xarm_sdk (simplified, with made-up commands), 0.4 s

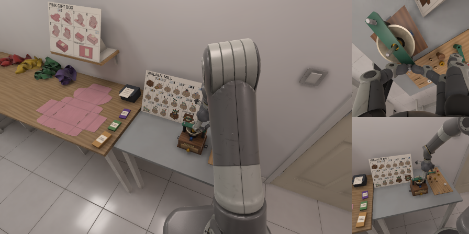R 584 -40 166, -1 0 -100, 46 -89 0, 7, tips 0 -18 158, 30 105 172, 0 13 160, -30 112 168. Base. Camera 19 152 900, 67 -4 -74, -6 -100 0
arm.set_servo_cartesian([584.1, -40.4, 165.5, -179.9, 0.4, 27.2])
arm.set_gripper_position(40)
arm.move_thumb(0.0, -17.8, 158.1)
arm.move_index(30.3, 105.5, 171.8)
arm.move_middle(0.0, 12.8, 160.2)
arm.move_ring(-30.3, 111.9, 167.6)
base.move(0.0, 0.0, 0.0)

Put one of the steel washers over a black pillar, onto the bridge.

arm.set_servo_cartesian([584.2, -40.3, 162.6, -179.9, 0.3, 27.2])
arm.set_gripper_position(0)
arm.move_thumb(0.0, -16.8, 157.1)
arm.move_index(30.3, 107.5, 170.8)
arm.move_middle(0.0, 11.8, 159.2)
arm.move_ring(-30.3, 110.9, 167.6)
base.move(0.1, 0.0, 0.0)
